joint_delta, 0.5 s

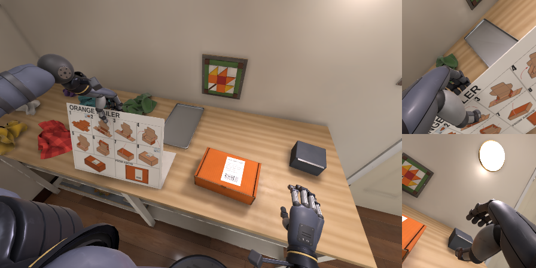R joints 3 50 -67 135 -71 -73 95, 398 -146 162, 80 6 -60, 60 -4 80, 60, tips 15 9 125, 21 84 125, 4 84 125, -12 84 122, -27 86 109. L joints 102 95 -98 102 86 -67 8, 441 519 251, -18 0 -98, -98 0 18, 46, tips 15 -17 125, 21 -78 125, 4 -78 125, -13 -78 122, -28 -80 109. Torso joints 767. Base. Camera 124 29 658, 63 25 -73, 37 -93 0

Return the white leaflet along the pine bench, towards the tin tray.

R500500500500500500500501t500499500i500500500m500500500r500500500l500500500 L531490567492520405497514t500507500i500493500m500493500r500494500l500492500 B500500500
